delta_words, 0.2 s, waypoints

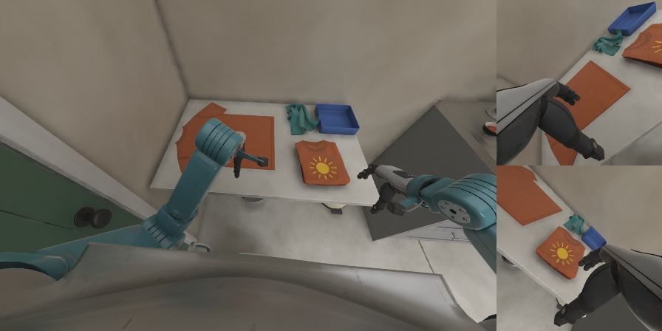R 350 444 205, 0 100 0, 8 0 100, 95, tips 15 -8 124, 21 101 125, 4 102 125. L -30 426 310, 0 100 0, -8 0 -100, 95, tips 15 8 124, 21 -101 125, 4 -102 125. Base. Head 5 56. Camera 1473, 0 83 56, 100 0 0

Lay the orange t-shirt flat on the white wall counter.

R left 29 down 3 away 27 tipaway 0 close 25t500514500i500487500m500488500 L left 23 down 13 away 7 tipaway 0 close 25t500486500i500513500m500512500 E500500
